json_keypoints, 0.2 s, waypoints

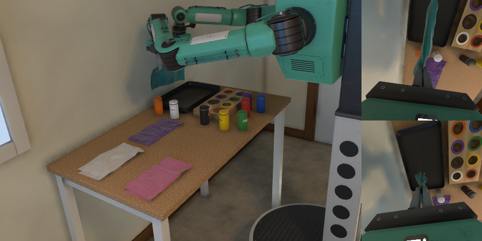R 749 -80 249, 9 0 -100, -100 0 -9, 7. L 747 85 249, 9 1 -100, -100 -1 -9, 2. Base. Camera -377 1399 779, 56 -71 -43, -81 -58 -8
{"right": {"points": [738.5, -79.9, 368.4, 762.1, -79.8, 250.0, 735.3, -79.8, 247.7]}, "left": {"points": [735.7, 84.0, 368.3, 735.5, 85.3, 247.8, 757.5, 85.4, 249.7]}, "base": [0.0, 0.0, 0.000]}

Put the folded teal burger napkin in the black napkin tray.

{"right": {"points": [738.6, -81.5, 368.2, 760.9, -81.4, 249.6, 736.6, -81.4, 247.6]}, "left": {"points": [735.8, 82.8, 368.4, 736.6, 84.1, 248.0, 756.5, 84.3, 249.8]}, "base": [4.2, -52.8, 0.001]}
